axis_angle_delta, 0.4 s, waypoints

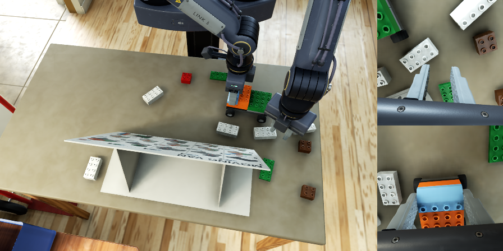R 417 83 76, 0 0 -100, -97 24 0, 62. L 553 199 73, 0 1 -100, 64 77 1, 30. Base. Camera 895 -20 773, -47 -5 -88, 0 100 -5

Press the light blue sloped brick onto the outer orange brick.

right position: 0.0 0.0 0.0; rotation: -0.86 -0.12 -0.49 0.1; gripper: 7.7
left position: 0.0 0.0 0.0
base: 0.0 0.0 0.0
